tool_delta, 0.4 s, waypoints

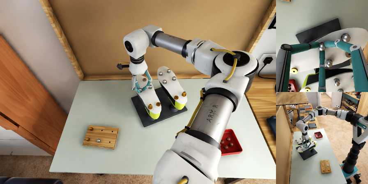R -36 670 539, 0 100 0, 49 0 87, 13, tips 0 -13 199, 12 6 199, -11 7 199. Camera 852, -6 79 61, 100 7 0

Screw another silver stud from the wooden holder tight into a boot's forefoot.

R500500500500500621487t500508497i491497496m509493496
